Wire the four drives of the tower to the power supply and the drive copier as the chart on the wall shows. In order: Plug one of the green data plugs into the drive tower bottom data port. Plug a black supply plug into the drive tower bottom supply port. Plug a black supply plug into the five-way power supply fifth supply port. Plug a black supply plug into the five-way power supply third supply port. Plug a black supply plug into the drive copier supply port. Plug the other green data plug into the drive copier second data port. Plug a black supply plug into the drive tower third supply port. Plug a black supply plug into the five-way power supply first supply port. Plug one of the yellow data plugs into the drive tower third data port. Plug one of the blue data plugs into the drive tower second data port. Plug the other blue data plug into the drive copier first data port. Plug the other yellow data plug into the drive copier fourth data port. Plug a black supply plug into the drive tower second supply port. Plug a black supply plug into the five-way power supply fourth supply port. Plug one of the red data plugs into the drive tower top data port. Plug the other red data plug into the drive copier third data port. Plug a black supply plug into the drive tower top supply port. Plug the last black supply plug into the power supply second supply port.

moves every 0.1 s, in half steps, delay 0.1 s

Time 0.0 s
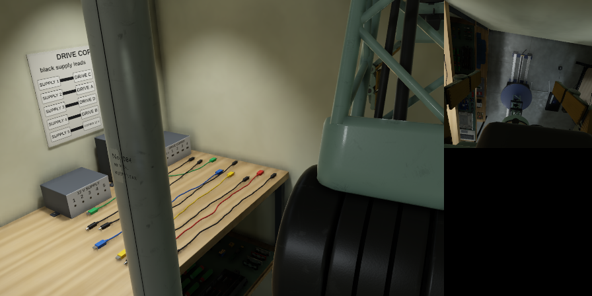C522 R611568449500600500583500444176e568408370

hold
R498492501
R496480502
R494462501
R490446503
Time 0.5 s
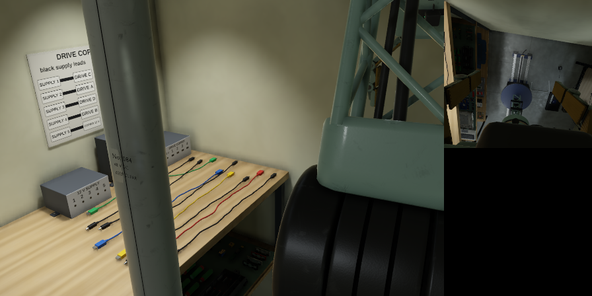C522 R611565449500600500583500444176e567407369

R488434504
R488432504
R491444504
R495460503
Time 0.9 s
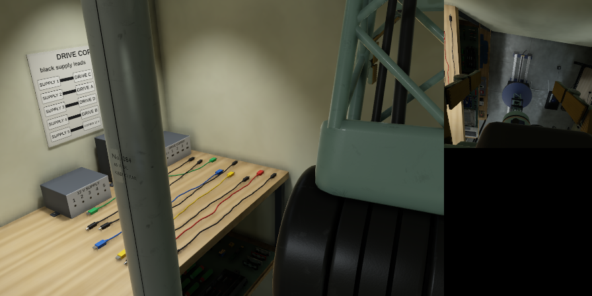C522 R608551450501600501583500444176e562403362

R496478502
hold
hold
hold
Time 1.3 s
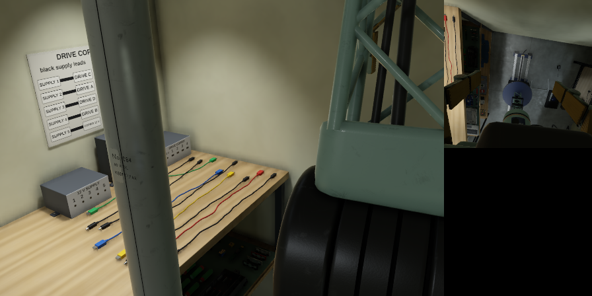C522 R608547450500600500583500444176e561402360

hold
B501500502
B504500509
B509500518
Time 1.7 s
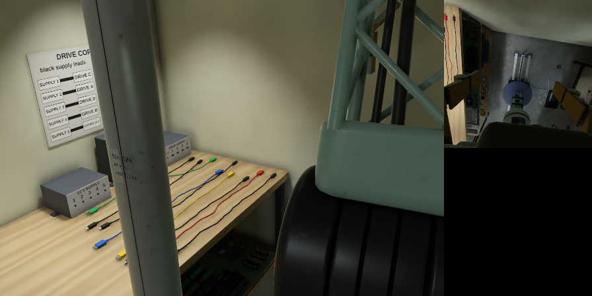C522 R607547451500600500583500444176e561402360

B514500527
B519499535
B523498543
B527498550
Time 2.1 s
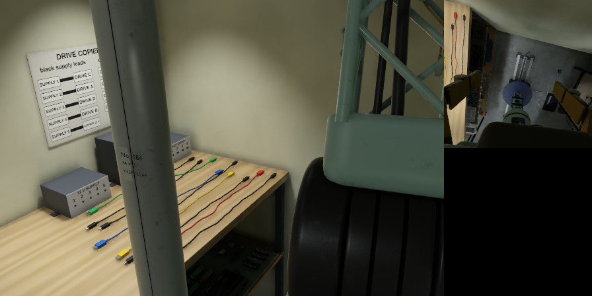C522 R597547463500600500588500452176e559402367

B532496557
B535494563
B539492569
B541489573
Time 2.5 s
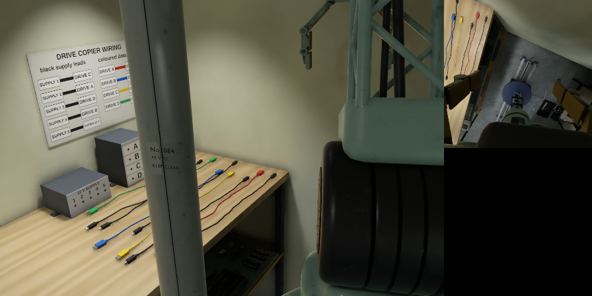C522 R576547484501600500595499468176e556402382

B543486577
B544483579
B544480581
B544477581
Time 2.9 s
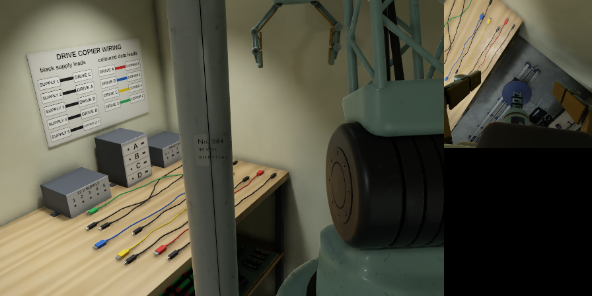C522 R547547504501600500600499492176e551402400

B542474581
B539472580
B536471578
B533470575
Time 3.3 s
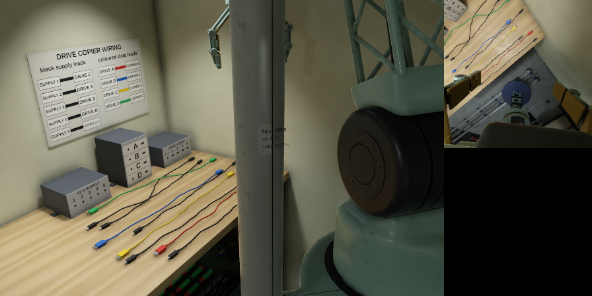C522 R518547515501600500599499516176e546403416

B529471571
B525472566
B521473560
B517476553
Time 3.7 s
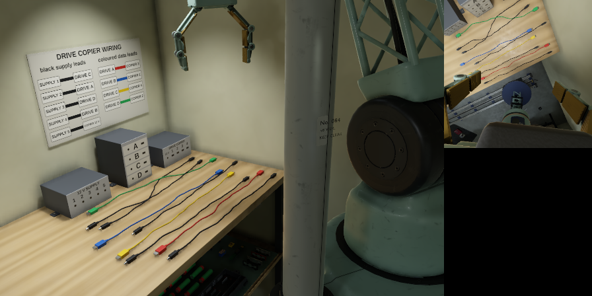C522 R494547516501600500593499537176e542402426

B514479545
B510482538
B507486530
B506490521
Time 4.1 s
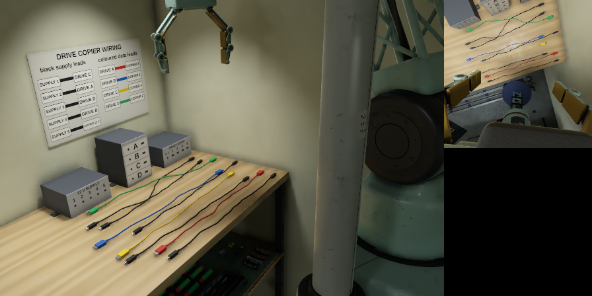C522 R482547513501600500587499549176e540402430

B503494513
hold
hold
hold
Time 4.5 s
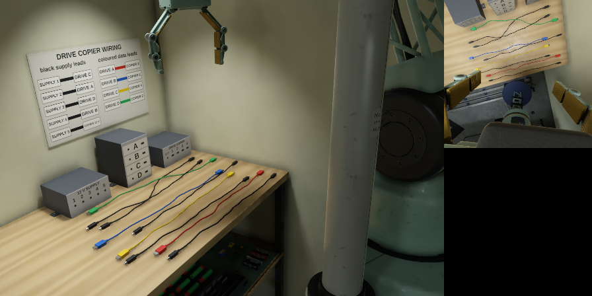C522 R478547512500600500586500551176e540402431

hold
hold
hold
hold
hold
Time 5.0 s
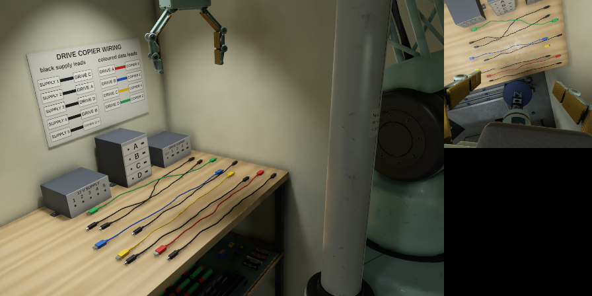C522 R478547512500600500586500551176e540402431

R500504500
R500512500e500512500
R500524500e500526500
R500534500e502536499
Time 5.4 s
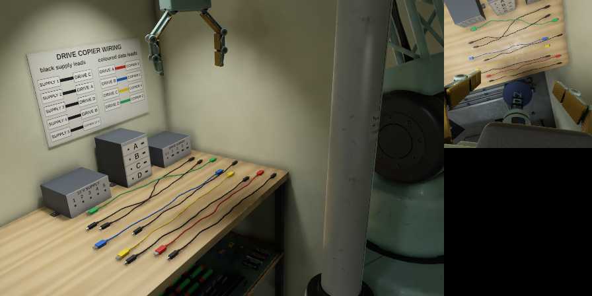C522 R478549512500600500586500551176e540403431

R500542500e500540500
R500552500e497544504
R500552500e497544504
R500544500e500542500
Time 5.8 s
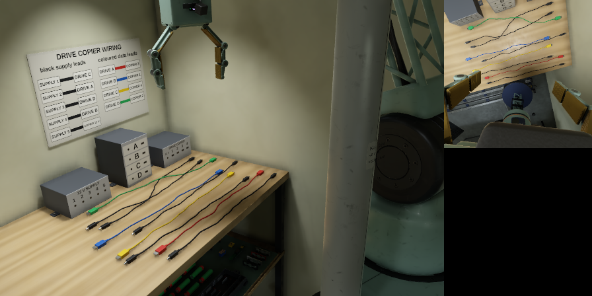C522 R478559512500600500586500551176e540412432

R500538500e502540499
R500540500e500540500
R500542500e500540500
R500540500e500540500
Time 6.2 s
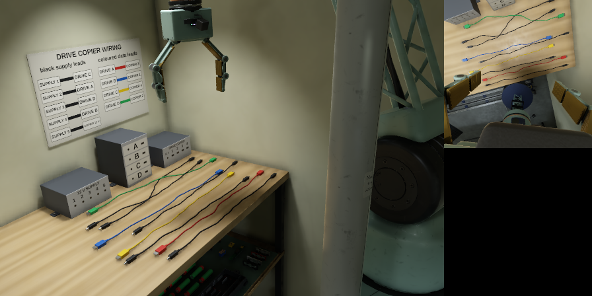C522 R478568512500600500586500551176e540421432

R500540500e500540500
R500538500e502540499
R500540500e502542499
R500540500e502542499
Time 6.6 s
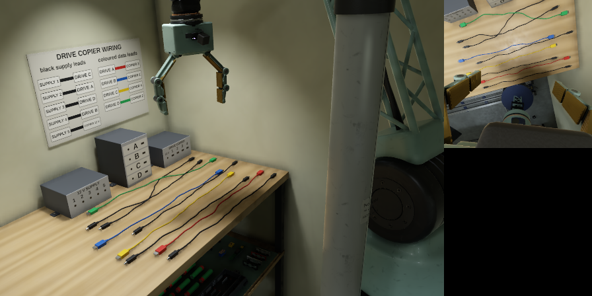C522 R478577512500600500586500551176e540430432

R500542500e500542500
R500544500e500542500
R500542500e500542500
R500540500e500540500
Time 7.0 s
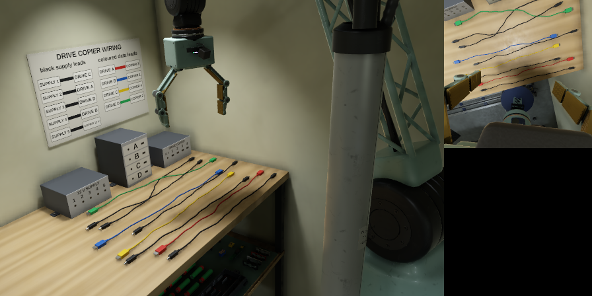C522 R478587512500600500586500551176e540439432

R500538500e500540500
R500536500e501540497
R500528500e504538494
R500516500e503526496
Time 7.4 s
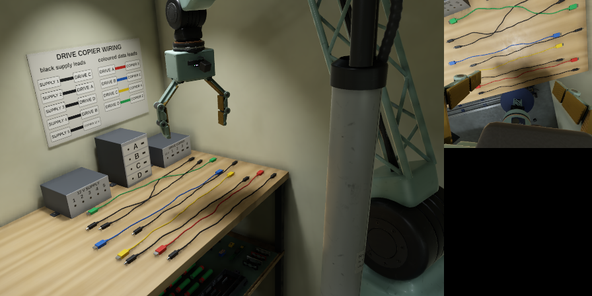C522 R478595512500600500586500551176e540448432

hold
hold
R500502500
hold
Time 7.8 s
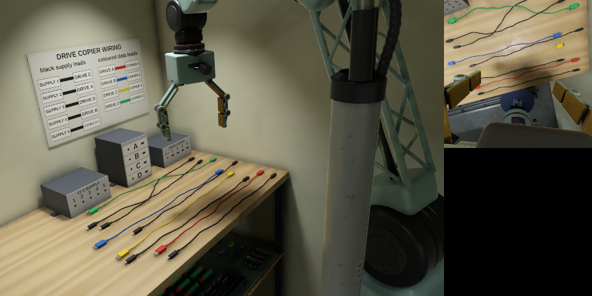C522 R478596512500600500586500551176e540451431

hold
R490504498500496500460
R479508497500490500460
R467514496500480500460
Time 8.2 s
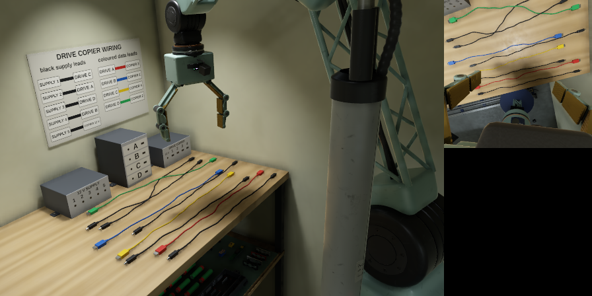C522 R477596512500600500585500553172e540451431

R458516497501472502460
R449518497501468502460
R446518496501466502460
R445520494501464502460
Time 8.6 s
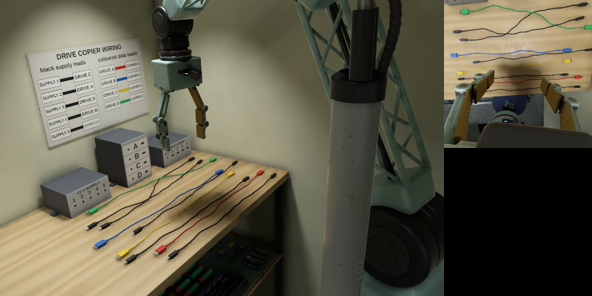C522 R467600511500600500571500570116e534454434

R446520496502464504460
R446520496502464504460
R448522495502464504460
R446520496502464504500
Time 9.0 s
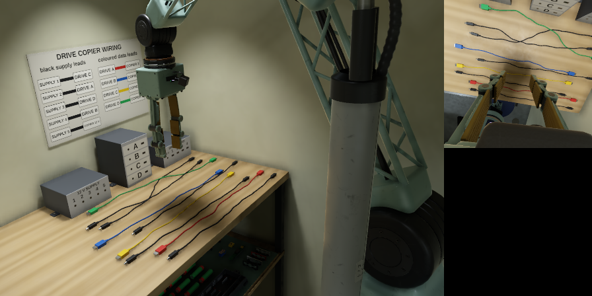C522 R455604510500600501549500587058e526457436

R446518496500464504500
R446520496500464504500
R446520496500464504500
R448518495500464504500
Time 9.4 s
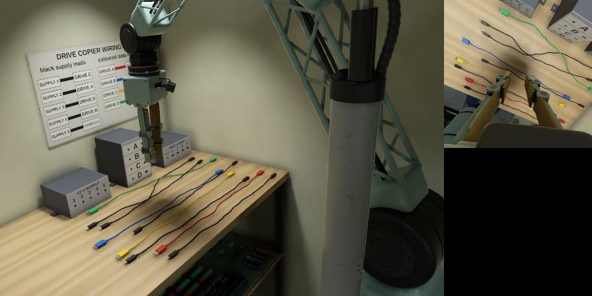C522 R444608509498600501523500597040e519461439

R446522496500464504500
R445520494502464504500
R446520496502464504500
R446518496500464504500
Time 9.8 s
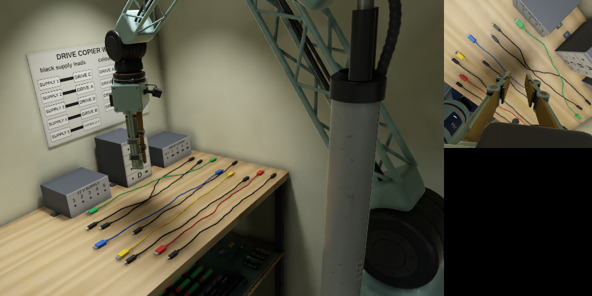C522 R432613508497600500495500600040e511466441

R446520496500464504500
R446520496500464504500
R446520496499464503500
R446520496499464503500
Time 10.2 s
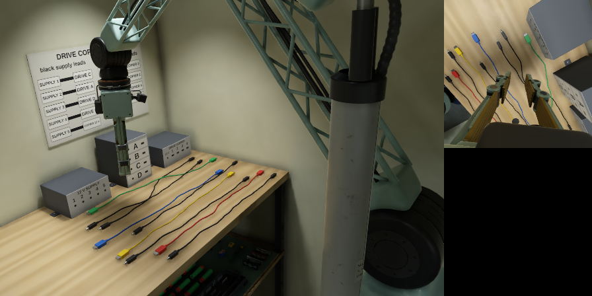C522 R420617507496600498468500595040e503471444

R446522496500464504500
R446520496500464504500
R446520496500464504500
R445522497499464503500
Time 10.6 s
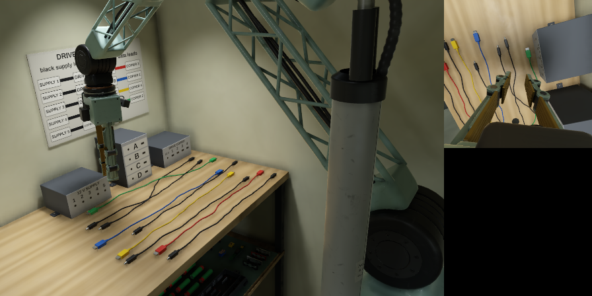C522 R408621506496600497442501582040e494478446

R446522496499466503500
R446526496499468503500
R453526495500470504500
R465520497500476504500
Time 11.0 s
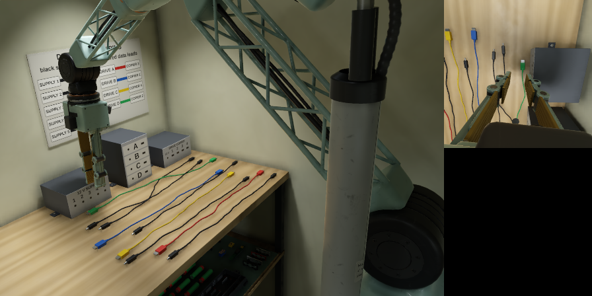C522 R396626505497600495423501564040e485486449

R478512500501484502500
R489506501
hold
R499504498499500503500
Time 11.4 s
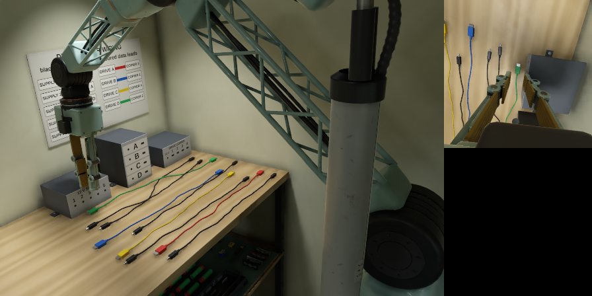C522 R392629505497600495417501556039e481490450

hold
hold
R501500502500500500482
hold
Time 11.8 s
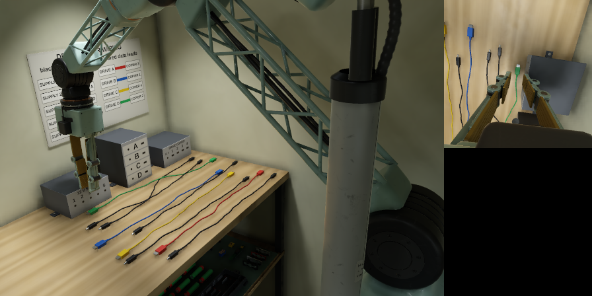C522 R392629505496600494417500556038e481490450

hold
R500502500501500502500
R502508499503500505500
R504516498504500509500
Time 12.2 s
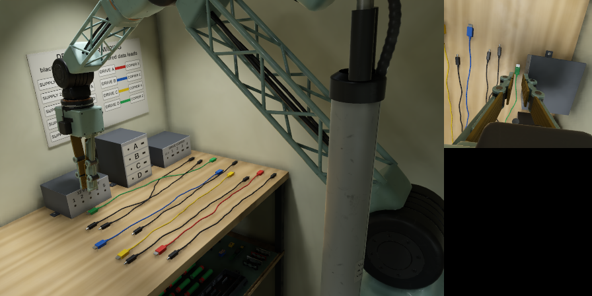C522 R392629505496600495417499556022e481489450

R505528497510500515500
R506540495515500521500
R510556493516500523500
R510576493512500519500
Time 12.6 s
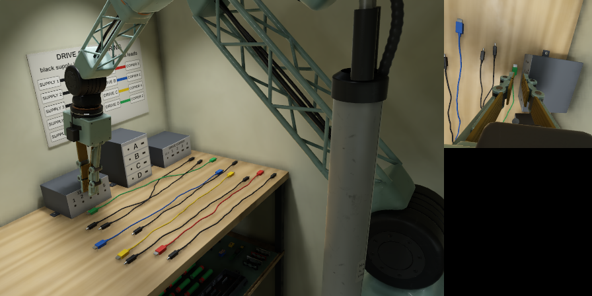C522 R393633504482598504418482555022e486484447

R508592494504500507500
R488492508495500489500
hold
R497440504
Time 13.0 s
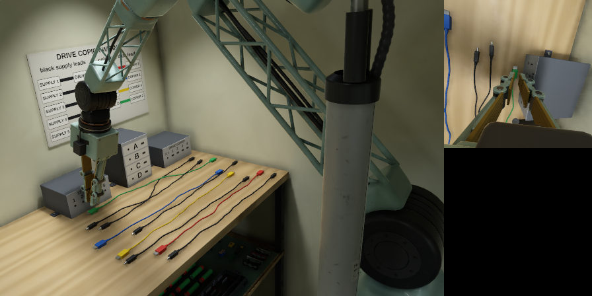C522 R392635505477597507419476554021e487482446

hold
hold
R508506494502500504500
R521506485503500505500
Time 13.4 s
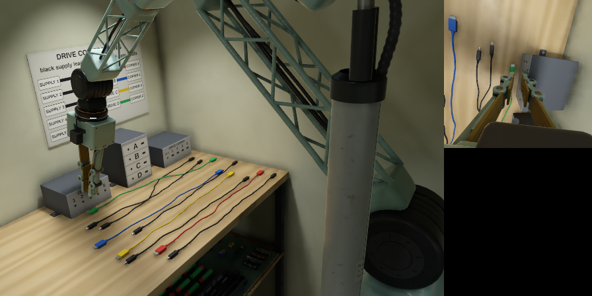C522 R393633505478597507419477554021e489480445

R520516486504500507500
R513528491504500507500
R509530496503500505500
R502526499502500504500
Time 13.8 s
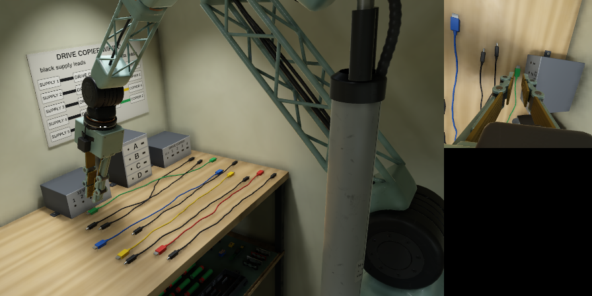C522 R396638502472595510421471554022e491478443

R500516500
hold
hold
hold
R496512504
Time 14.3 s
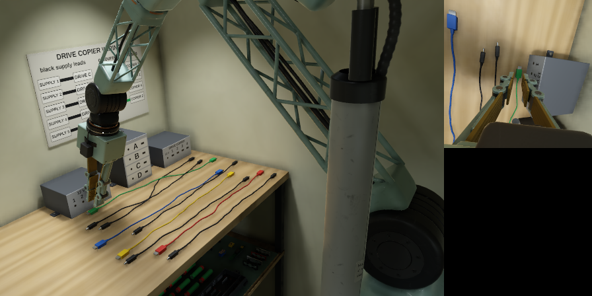C522 R397641502471595510421470553022e491479444

R492524506
R490532507
R492526506501500502500
R494524505
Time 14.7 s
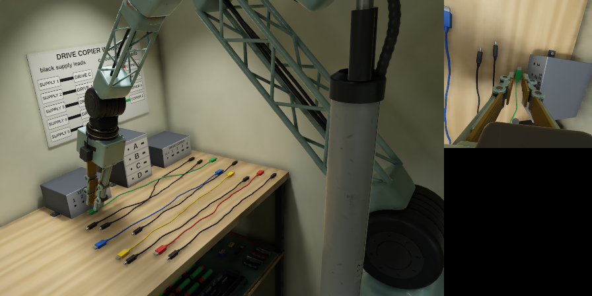C522 R395645503472595510421471553022e488482446

R496522502
R498512501498500496500
R502504499496500493500
R503504496494500492500
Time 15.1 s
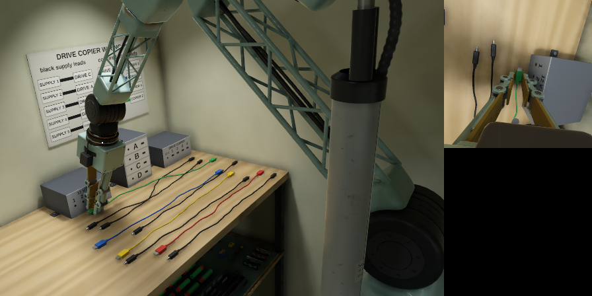C522 R394649504472595510421471554022e486484447

R504502496493500490500
R505504497493500490500
R505504497493500490500
R505502497493500490500
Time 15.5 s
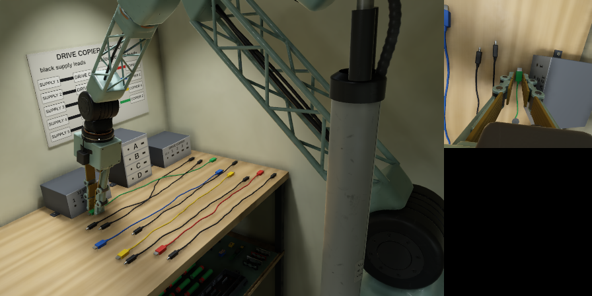C522 R395649503479598506419479555022e484486448

R504502498493500490500
R504502498493500490500
R502502499492500488500
R503502496492500488500
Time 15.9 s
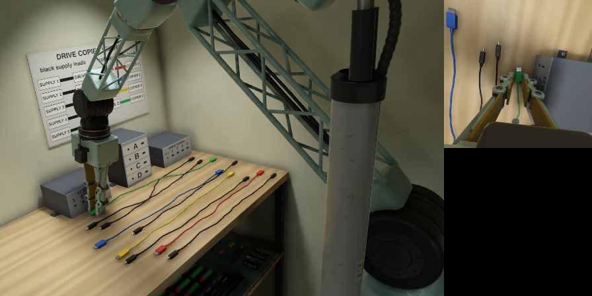C522 R396649503486599500418488556022e482489450

R501502497495500489500
R502500499495500489500
R502502499494498492500
R502502499496500496500
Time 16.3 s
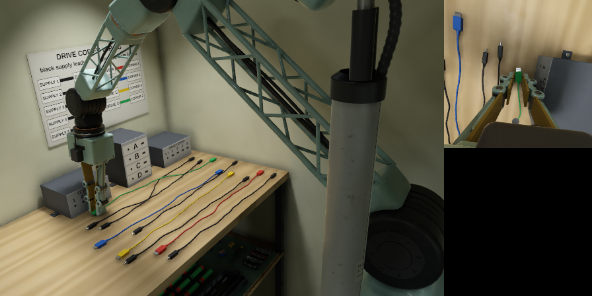C522 R396649502494600495417498556022e478493452

R500500500499500498500
hold
R500500500500500500478
hold
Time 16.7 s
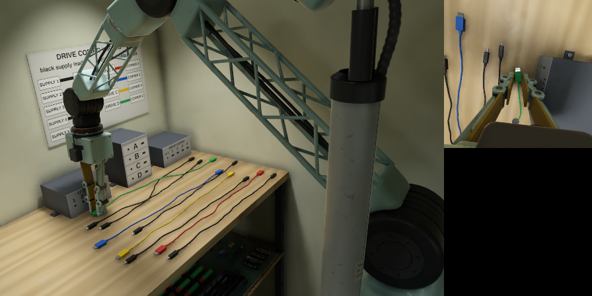C522 R397650502497600494417501556022e477495453

hold
hold
hold
hold
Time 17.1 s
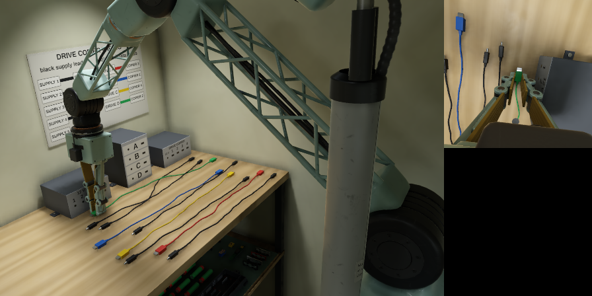C522 R397649502496600494417501556016e477495453

hold
hold
R500484500500508500500
R500464500500518500500
R508438503500532500500
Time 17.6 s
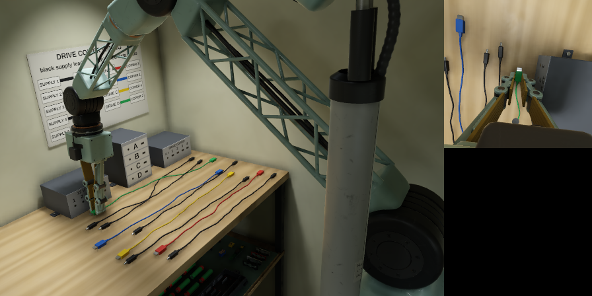C522 R397647502496600494419501559016e478494453

R514426506499544498500
R527418509499556498500
R536420513499564498500
R540424518499566498500
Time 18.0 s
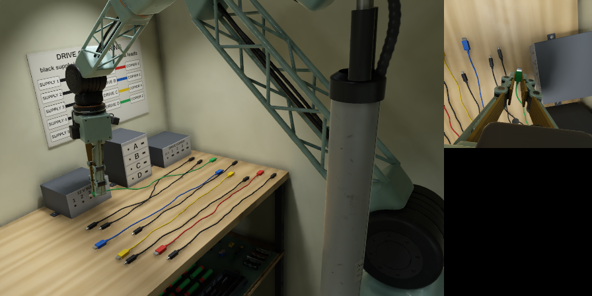C522 R401631504494600496447500585016e485485449

R543434523499566498500
R551458539498566496500
R561484559498564496500
R565522577499556498500
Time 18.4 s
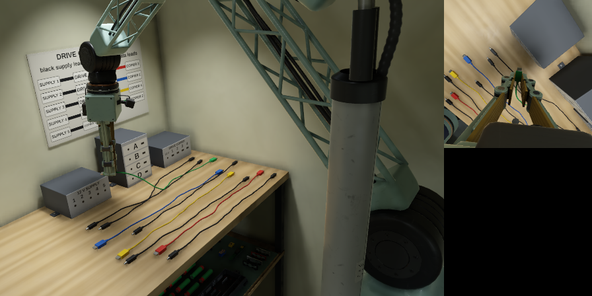C522 R411619511492600499495501600016e496476447

R568550587501546497500
R566564592502540499500
R565564590504538498500
R564564591504536498500
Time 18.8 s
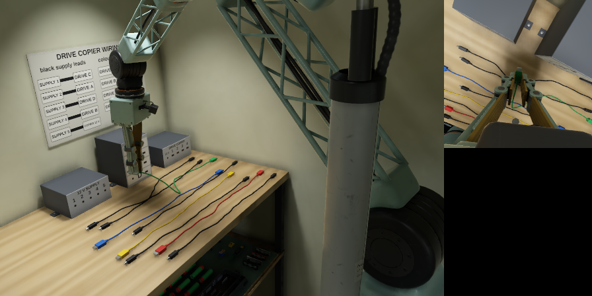C522 R426629529493600499530503595016e501480458

R555564591504536498500
R530554590505532497500
R504540583506524499500
R485524564506514499500
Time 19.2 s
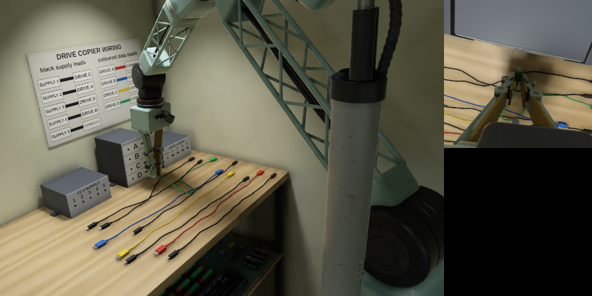C522 R436642549494600501553502585016e503488472

R480510539504506500500
R486502516504502500500
R493500504
hold
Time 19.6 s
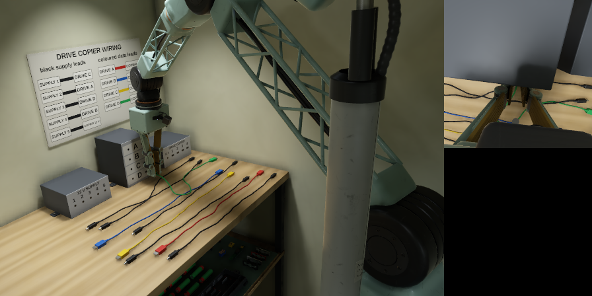C522 R433644556495600502557501582016e500495478

hold
hold
hold
R493498504
